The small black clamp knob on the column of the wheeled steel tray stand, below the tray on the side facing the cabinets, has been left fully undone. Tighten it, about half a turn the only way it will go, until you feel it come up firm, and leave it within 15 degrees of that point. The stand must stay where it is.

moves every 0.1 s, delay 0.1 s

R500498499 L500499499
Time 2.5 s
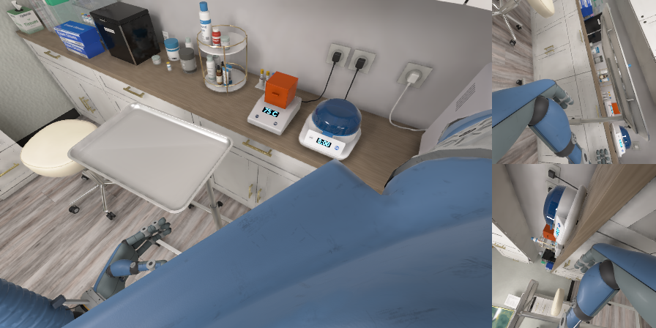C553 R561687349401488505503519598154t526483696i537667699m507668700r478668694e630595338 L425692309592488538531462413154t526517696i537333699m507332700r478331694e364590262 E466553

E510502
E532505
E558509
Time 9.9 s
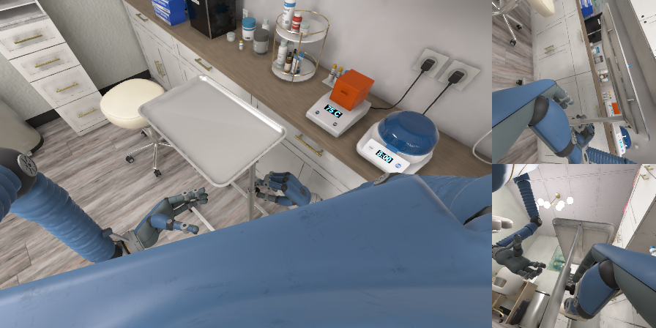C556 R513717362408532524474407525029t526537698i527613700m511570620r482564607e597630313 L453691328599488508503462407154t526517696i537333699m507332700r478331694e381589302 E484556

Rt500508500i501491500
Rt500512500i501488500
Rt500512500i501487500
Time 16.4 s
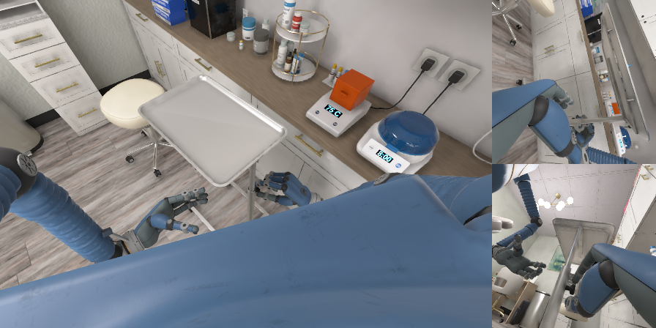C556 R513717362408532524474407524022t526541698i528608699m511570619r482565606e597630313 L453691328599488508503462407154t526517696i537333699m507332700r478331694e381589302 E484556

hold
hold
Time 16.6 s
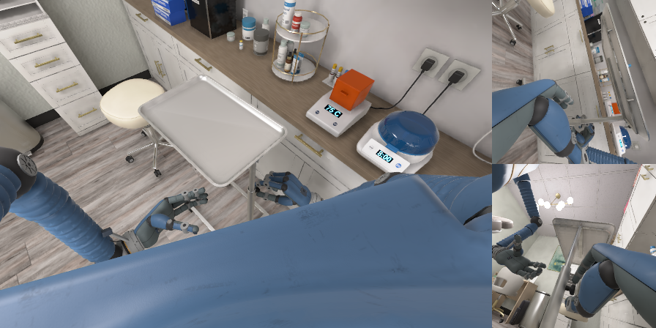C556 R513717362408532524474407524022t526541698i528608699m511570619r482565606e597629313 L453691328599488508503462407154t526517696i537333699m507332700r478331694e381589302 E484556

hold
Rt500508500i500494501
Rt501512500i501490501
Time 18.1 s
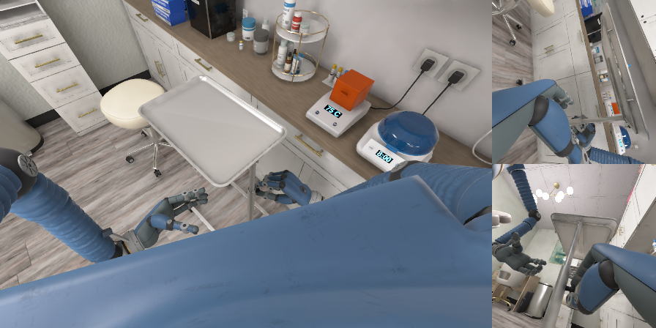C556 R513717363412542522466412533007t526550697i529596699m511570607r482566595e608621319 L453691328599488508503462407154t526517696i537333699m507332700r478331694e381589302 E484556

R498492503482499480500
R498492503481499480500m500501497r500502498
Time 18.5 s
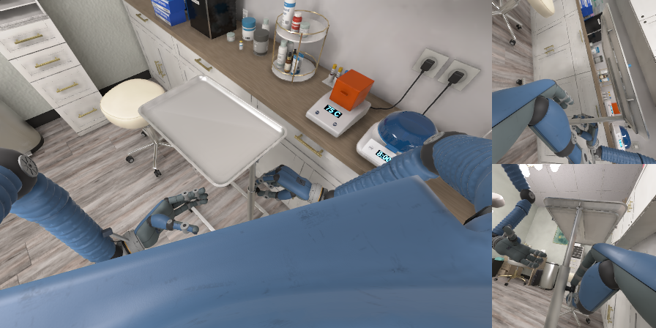C556 R512717363423563512449429549007t526550698i529596699m511570603r482567591e621603327 L453691328599488508503462407154t526517696i537333699m507332700r478331694e380589301 E484556

R497493504481499481500e514457519
R496494504482499481500e507460520
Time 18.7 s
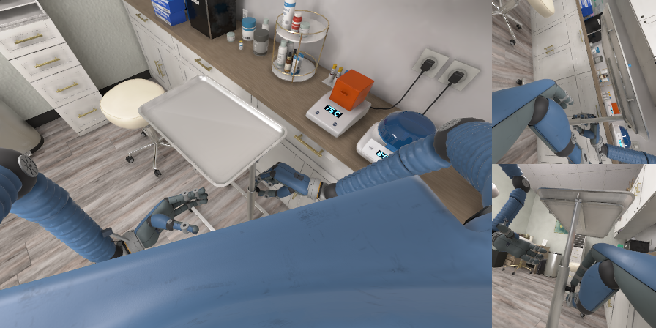C556 R512717363430572504442440556008t526550698i529596699m511572601r482568591e625596330 L453691328599488508503462407154t526517696i537333699m507332700r478331694e380589301 E484556

R496494504482499480500e502462521
R496494504482499480500e496463522
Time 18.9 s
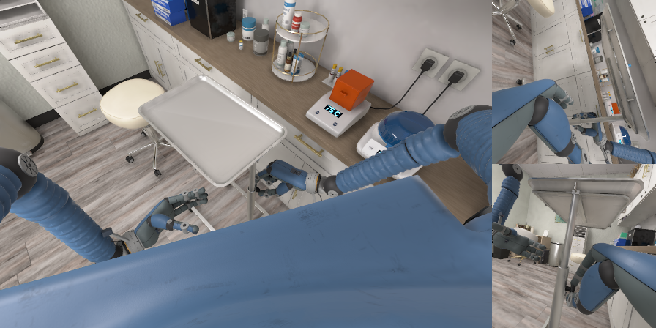C556 R512716363438578496437453561008t526550698i529596699m511572601r482568590e627589333 L453691328599488508503462407154t526517696i537333699m507332700r478331694e380589301 E484556

R496495504481499480500e488466525
R495495503481499480500e479466529
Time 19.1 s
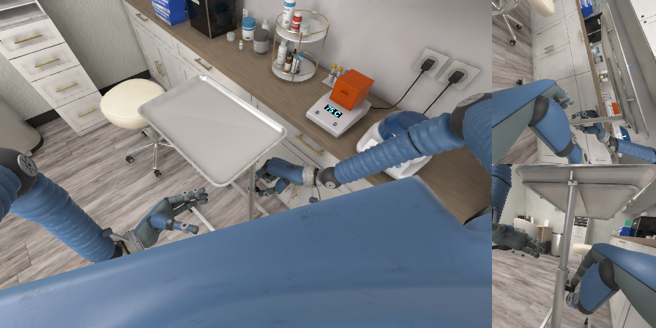C556 R512716364447584488432466565008t526550698i529596699m511572601r482568590e627584336 L453691328599488508503462407154t526517696i537333699m507332700r478331694e380589302 E484556

R495496502482499480500e469464534
R497496501487499484500e471469529
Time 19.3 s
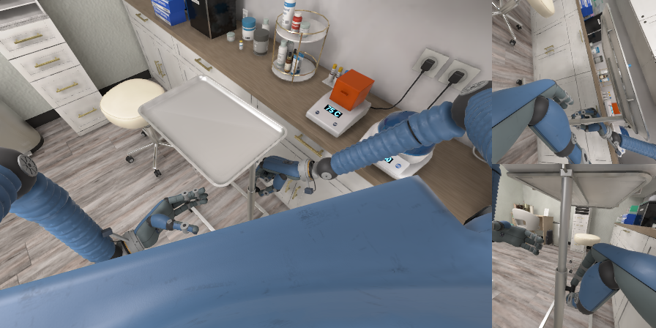C556 R511716364455587478429481568008t526550698i529596699m511572601r482568590e626579339 L453691328599488508503462407154t526517696i537333699m507332700r478331694e380589301 E484556

hold
Rt505529490i504477492r500501499
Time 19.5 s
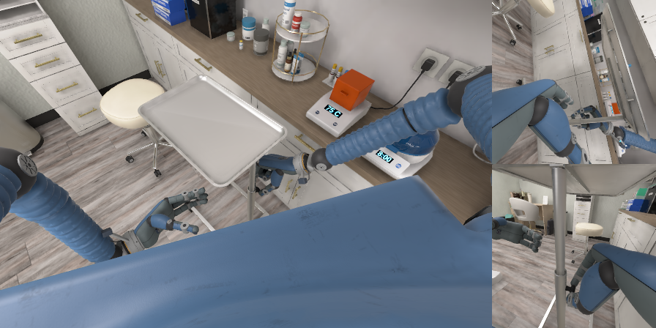C556 R511716364464589470428494569008t526550698i529596699m511572601r482568590e621574344 L453691328599488508503462407154t526517696i537333699m507332700r478331694e380589301 E484556

hold
R500496498500500499500
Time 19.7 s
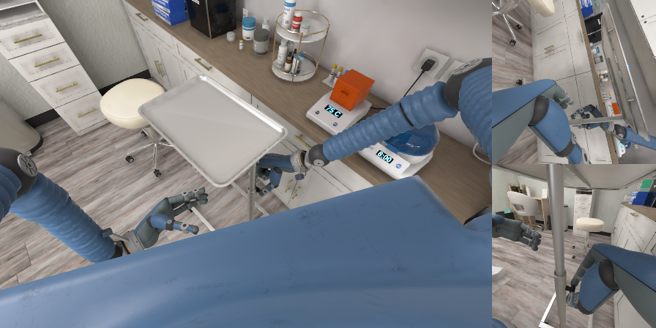C556 R512716363468589468427498569008t526550697i529597699m511572601r482569590e620572345 L453691327599488508503462407154t526517696i537333699m507332700r478331694e381589301 E484556

hold
hold
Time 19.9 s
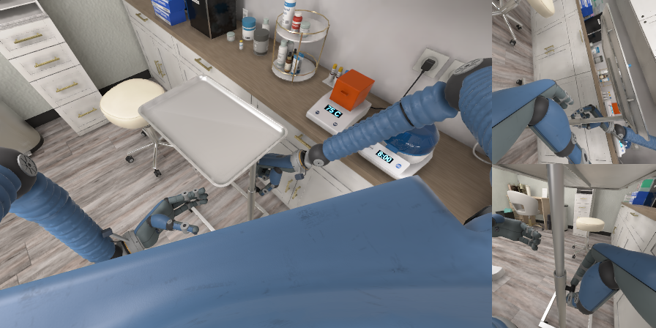C556 R512716364468589468427498569008t526551697i529597699m511572601r482569590e620572345 L453691327599488508503462407154t526517696i537333699m507332700r478331694e381589301 E484556

hold
Rt502517495i502485495
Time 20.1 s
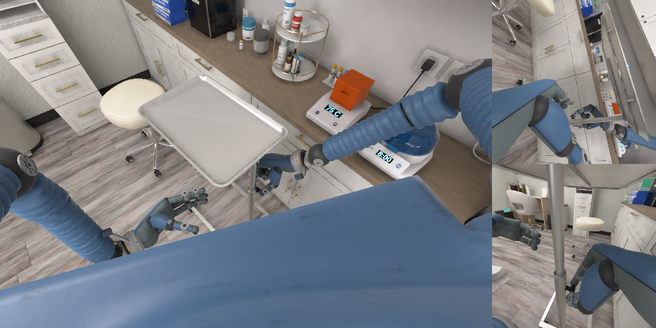C556 R512716364468589468428499569008t526550697i529597699m511572601r482569590e621572345 L453691327599488508503462407154t526517696i537333699m507332700r478331694e381589301 E484556

Rt500503499i500497499
R499496497501500501500t500499500i500501500
R500497497502500502500t500498500i500502500
R501497495507500507500t501497500i500503500
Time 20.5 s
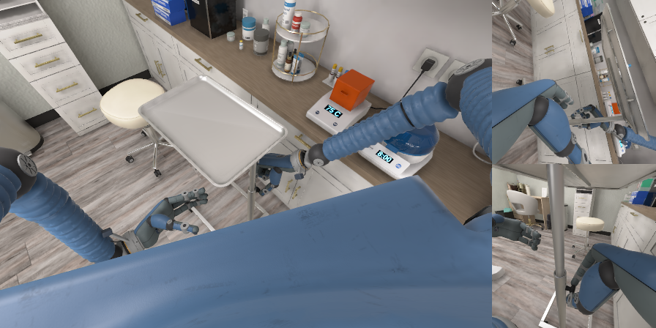C556 R512716364468589468428499569010t526549698i529598699m511572601r482569590e621572345 L453691327599488508503462407154t526517696i537333699m507332700r478331694e381589301 E484556

R502498494512499513500t500494500i499506500m500499503r500499502
R504499493516500517500t501494500i499507500m500500503r500498508
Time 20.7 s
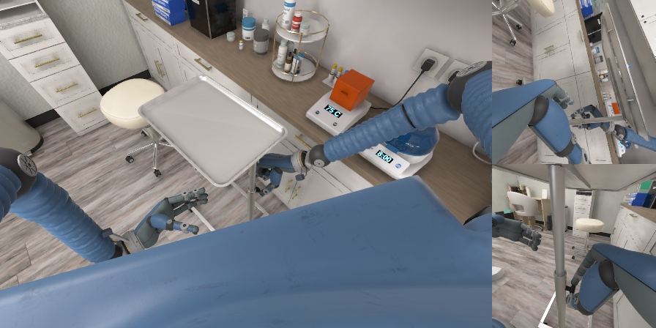C556 R512716364466589470428496569013t526548698i529600699m511572601r482569590e622573343 L453691328599488508503462407154t526517696i537333699m507332700r478331694e381589301 E484556

R505500494518500519500m500498511r500498508
R505501494518501520500t500498500i499503500m500499506r500499509
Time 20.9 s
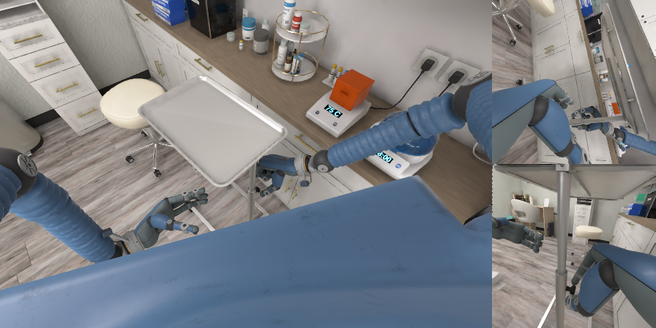C556 R512716363459588477428484567019t526543698i528605699m511571603r482568592e626577340 L453691328599488508503462407154t526517696i537333699m507332700r478331694e381589301 E484556

R505501494518500520500m499499511r500498508
R504502494518500520500m499500508r500498507
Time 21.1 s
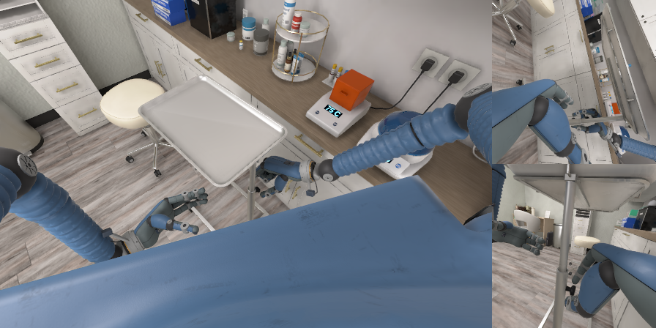C556 R512716363450585486430470565021t527542698i528607699m511570610r482567598e628582336 L453691328599488508503462407154t526517696i537333699m507332700r478331694e380589301 E484556

R504502494518500519500m499500508r500498505e491541482
R504503494518500519500
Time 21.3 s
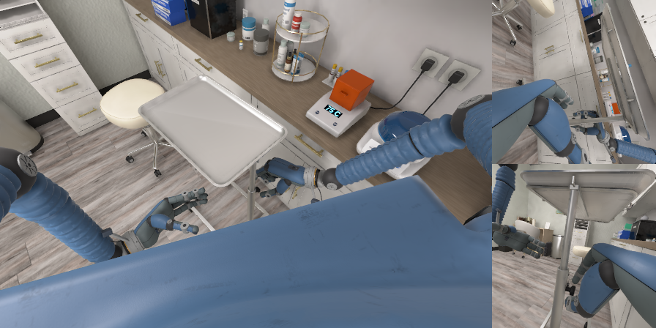C556 R512716363441580494434456561021t526542698i528608699m511570615r482565604e628587334 L453691328599488508503462407154t526517696i537333699m507332700r478331694e380589301 E484556

R504503494518501519500
R504504494518501520500
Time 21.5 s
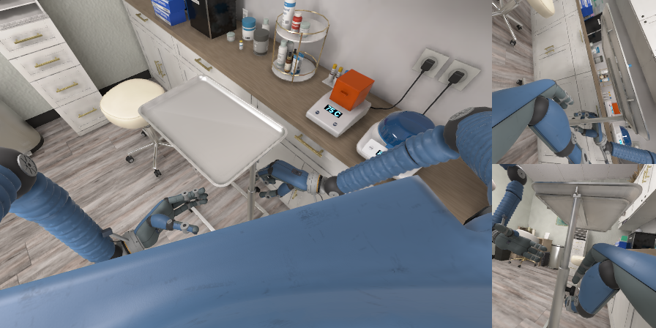C556 R512716363432574502440443556021t526541698i528608699m510569618r482564606e627593331 L453691328599488508503462407154t526517696i537333699m507332700r478331694e380589301 E484556

R503504494518501520500
R502504495518500519500
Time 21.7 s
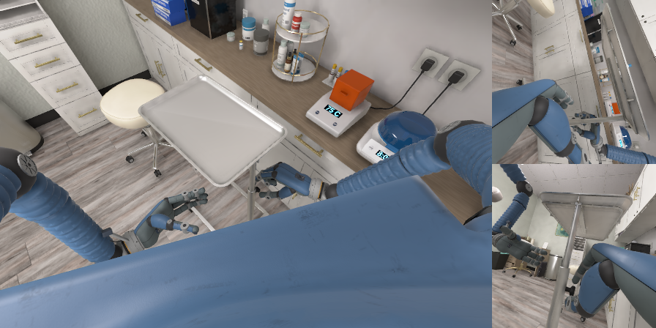C556 R513716363425565509447432550021t526541698i528608699m510570619r482564606e623601328 L453691328599488508503462407154t526517696i537333699m507332700r478331694e380589302 E484556

R502504495518500518500
R501504496517501517500
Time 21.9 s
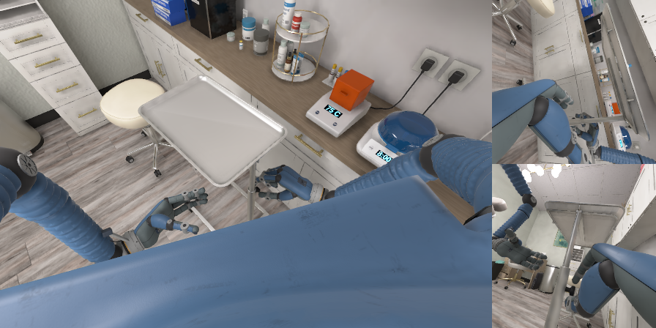C556 R513716363418555515455422543021t526541698i528608699m510570619r482564606e618609325 L453691328599488508503462407154t526517696i537333699m507332700r478331694e380589302 E484556

R501504496515501516500i500500501
R500503496513501513500
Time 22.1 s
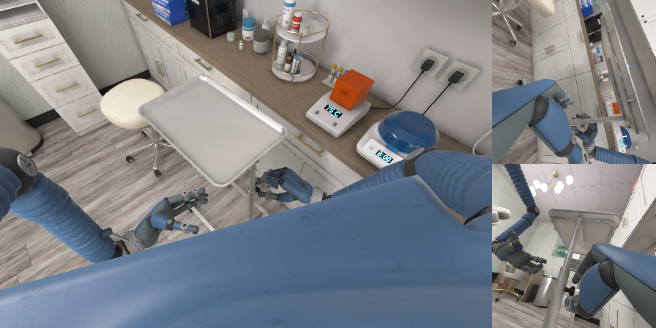C556 R513716362413545519463414534021t526541698i528608699m510570619r482564606e611617321 L453691328599488508503462407154t526517696i537333699m507332700r478331694e380589302 E484556

Ri501500500
hold
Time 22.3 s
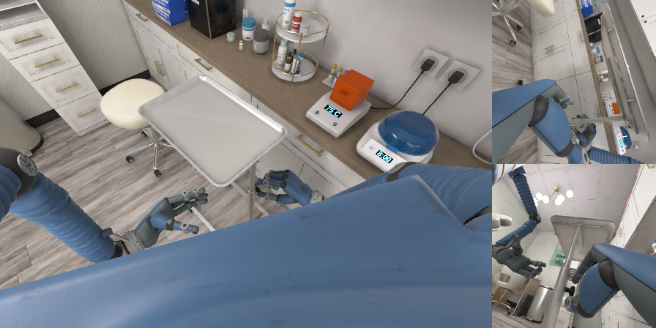C556 R513716362409536522471408528022t526541698i528609700m510570619r482564606e602625316 L453691328599488508503462407154t526517696i537333699m507332700r478331694e380589302 E484556

hold
R500499499500501500500
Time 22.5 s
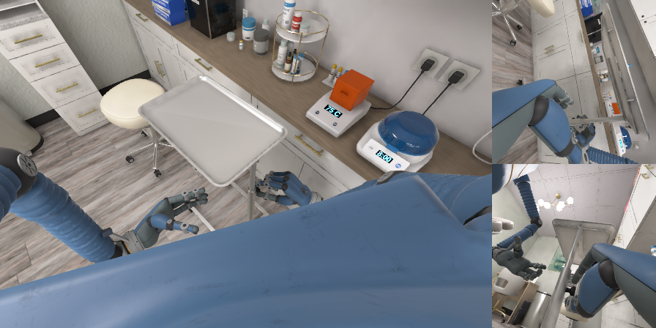C556 R513716362408532523474407524022t526541698i529608700m510570619r482564606e599629313 L453691328599488508503462407154t526517696i537333699m507332700r478331694e381589302 E484556

hold
Ri499500500
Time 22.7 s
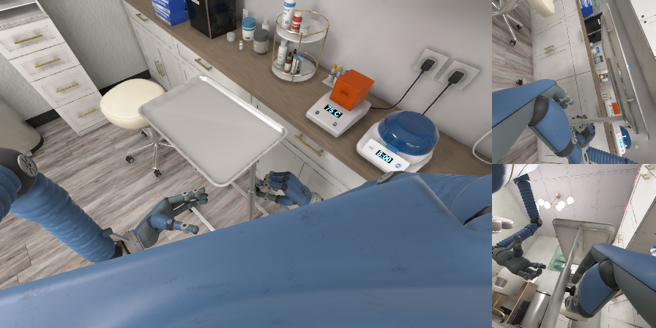C556 R513717362408532524474407525022t526541698i529608700m510570619r482564606e599629313 L453691328599488508503462407154t526517696i537333699m507332700r478331694e381589302 E484556

hold
R499498499t500501500i499499500
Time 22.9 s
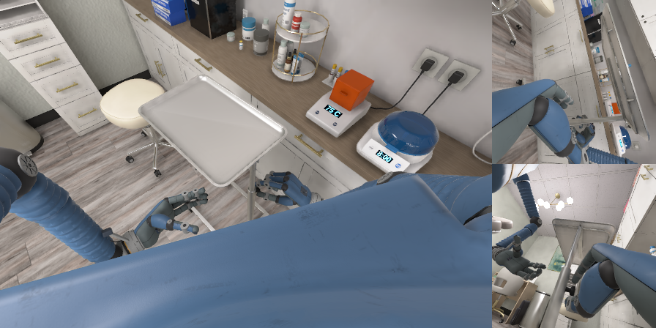C556 R513717362408532524474407525022t526541698i528609700m510570619r482564606e598629313 L453691328599488508503462407154t526517696i537333699m507332700r478331694e381589302 E484556

Rt500510500i500490500m500500501
Rt500511500i501489500
Rt500510500i502488500
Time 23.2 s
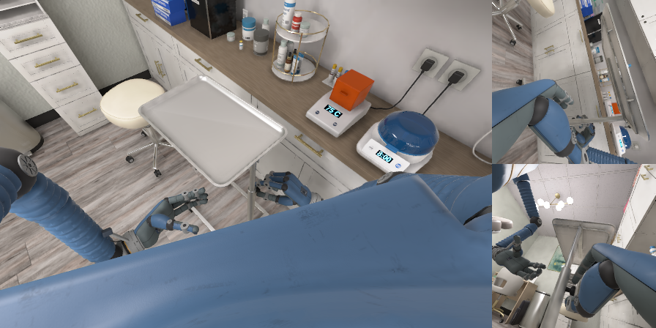C556 R513717362408532524474407525019t526544698i528607700m510570619r482564606e598629313 L453691328599488508503462407154t526517696i537333699m507332700r478331694e381589302 E484556

Rt501502499i501498499m500500499
Rt501511496i501492496m500500496r500501496
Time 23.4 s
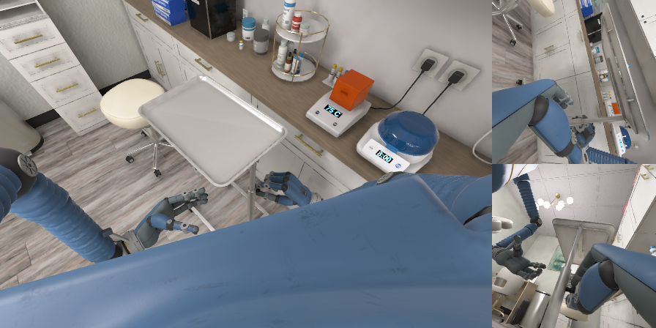C556 R513717362408532524474407525010t526548698i529598700m510570620r482564606e598629313 L453691328599488508503462407154t526517696i537333699m507332700r478331694e381589302 E484556

Rt502522493i502482493m500499495r500500495
Rt503527491i503478492m500499495r500500495
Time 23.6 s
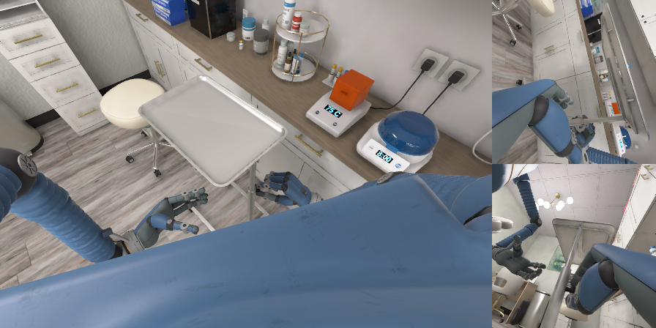C556 R513717362408532524474407525010t526548698i530597699m510570619r482565605e598629313 L453691328599488508503462407154t526517696i537333699m507332700r478331694e381589302 E484556

Rt503528491i504478492m500500495r500500495
R499496500497500496500t503528491i504478492m500500495r500501495
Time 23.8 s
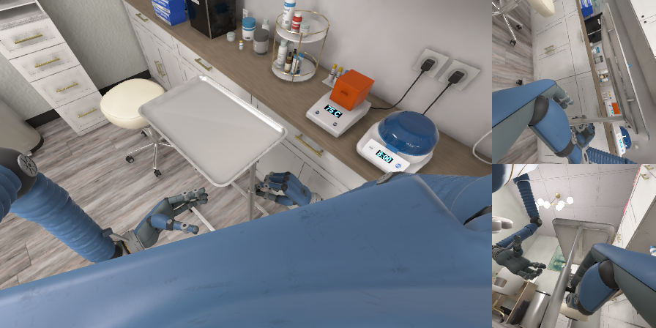C556 R513717362408532524474407525008t526549697i529596698m511569615r482565601e598629313 L453691328599488508503462407154t526517696i537333699m507332700r478331694e381589301 E484556

R499494502493500492500m500500495r500501496e531474518
R498493503489500488500m500500495r500501496e544460525
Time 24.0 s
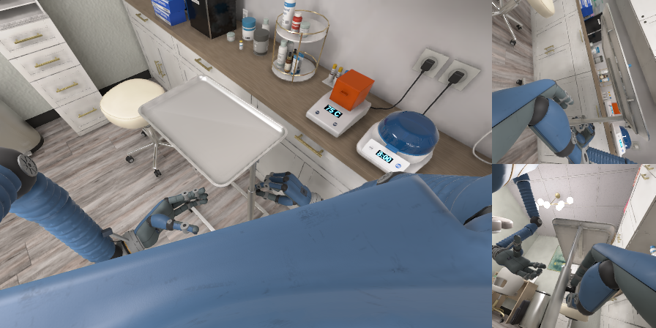C556 R513717362409533524473407525007t526549697i530596698m511570612r482565598e599629313 L453691328599488508503462407154t526517696i537333699m507332700r478331694e381589302 E484556

R498492504485500485500t503528491m500500495r500501496
R498492504483500482500m500500495r500501496
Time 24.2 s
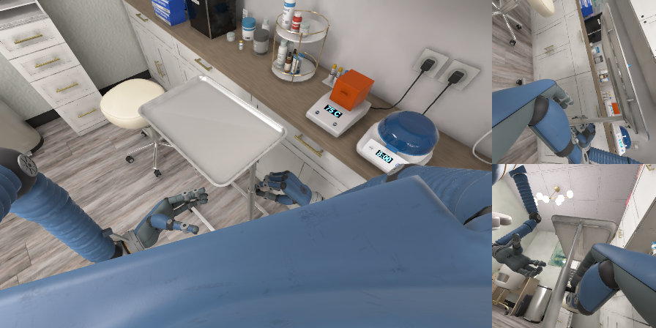C556 R513717362411539523468410530008t526549697i530595698m511570609r482566596e606623317 L453691328599488508503462407154t526517696i537333699m507332700r478331694e380589302 E484556

R497491504482499481500i503479493m500500495r500501496
R497492504482499480500
